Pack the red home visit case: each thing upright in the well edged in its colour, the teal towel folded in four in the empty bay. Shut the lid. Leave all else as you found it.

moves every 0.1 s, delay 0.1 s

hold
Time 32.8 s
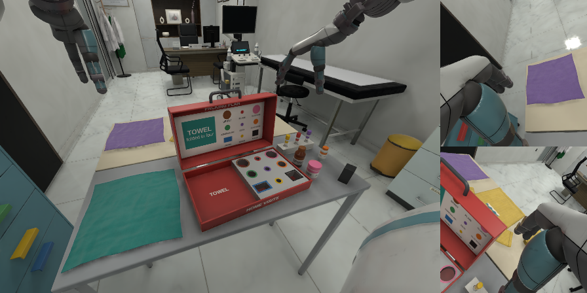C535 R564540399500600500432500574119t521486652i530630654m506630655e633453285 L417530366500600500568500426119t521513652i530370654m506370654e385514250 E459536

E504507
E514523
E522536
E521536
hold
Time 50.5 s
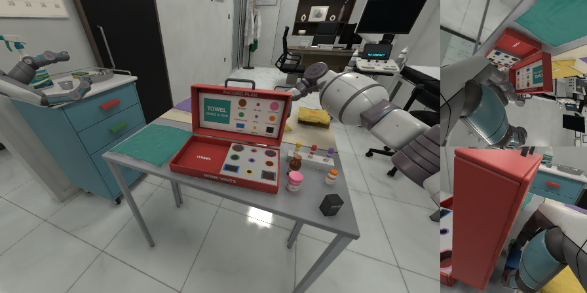C535 R550585413477592467404484524022t521528653i522586655m509554589e614554321 L405525367564473572441423524052t521478653i530406655m506406654e337550228 E494536

R499443512500505500500m500500496e489470509
R499443513500505500500e486467510
R498443513500504500500e482466509
R498442512500504500500e480464509
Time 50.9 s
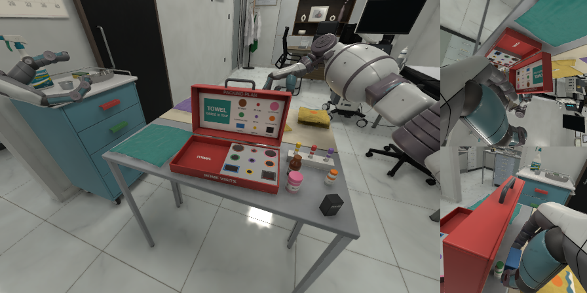C535 R550562419475591469406484530022t522528653i523586655m509554584e609542325 L405525367564473571441423524052t521478653i530406655m506406654e337550228 E494536

R497443509500504500500e480464508
R493445501500504499500
R487449490501504499500
R480462473
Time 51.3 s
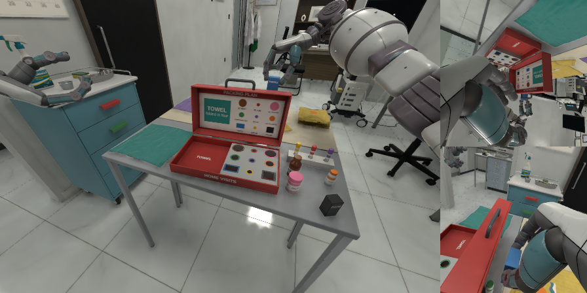C535 R548539422473591470408484535022t522528653i523586655m509554584e602528328 L405525367564473571441423524052t521478653i530406655m506406654e337550228 E494536

R476476459e540507482
R473490451500499501500
R472498449
R472508450499498501500
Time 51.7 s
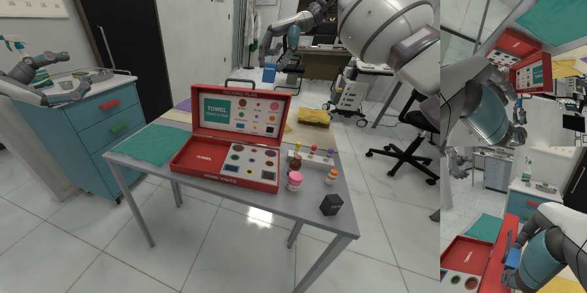C535 R539528408474592472408485537022t522528653i523586655m509554584e615529322 L405525367565473571441423524052t521478653i530406655m506406654e337550228 E494536

R472516451499498501500e528518483
R473528456499497501500e524520484
R475536460499497502500e520523486
R477543465499496502500e516524488
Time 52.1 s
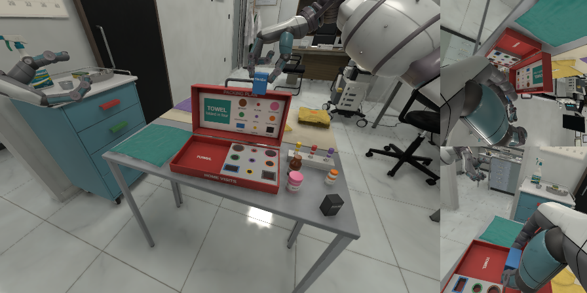C535 R529533388475592471407485534022t522528653i523586655m509554584e627536315 L405525367565473571441423524052t521478653i530406655m506406654e337550228 E494536

R478546468499496501500
R478548470499497500500
R478548471499497501500
R479548471499496501500e507523491
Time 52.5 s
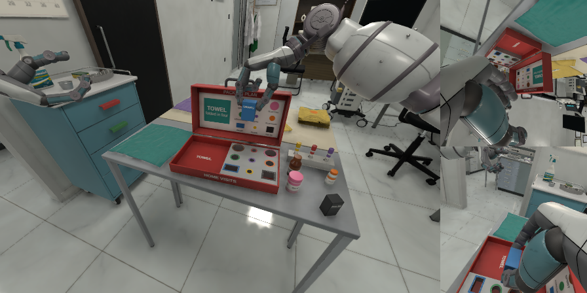C535 R520550375475592469406485530022t522528653i523586655m509554584e632545311 L405525367565473571441423524052t521478653i530406655m506406654e337550228 E494536

R480548471500496501500e507519491
R481547474500497500500
R484546478500498500500
R490539486
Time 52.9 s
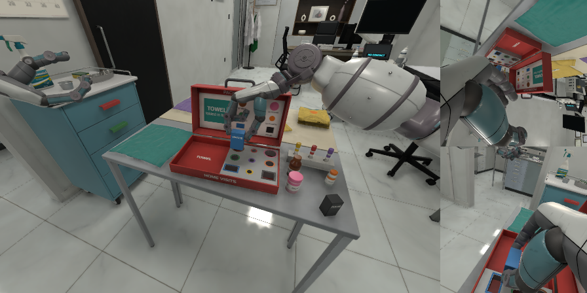C535 R513570363477592468405485526022t522528653i523586655m509554584e635554307 L405525367565473571441423524052t521478653i530406655m506406654e337550228 E494536

R496532493
R499518498
R500507500500499500500
hold
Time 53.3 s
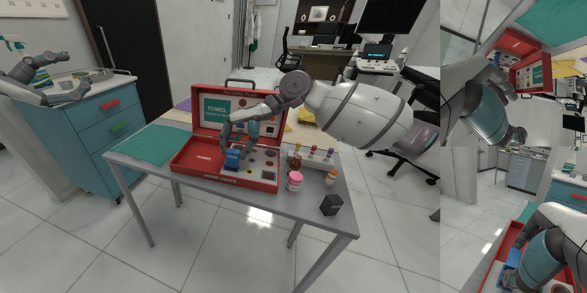C535 R510583359477592468404484525022t522528653i523586655m509554584e636560305 L405525367565473571441423524052t521478653i530406655m506406654e337550228 E494536

hold
hold
R499504499499501500500
R497508499499501499500
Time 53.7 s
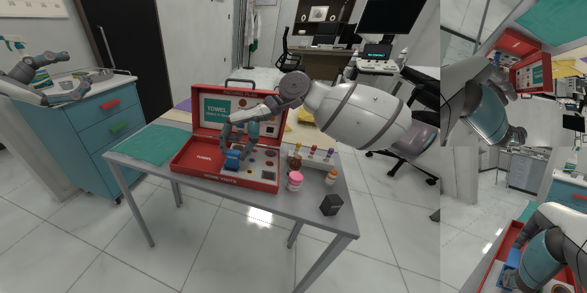C535 R510583359477592467404484524022t522528653i523586655m509554584e636560306 L405525367565473571441423524052t521478653i530406655m506406654e337550228 E494536

R498513499e500500500
R499514500
R500516500
R500517500
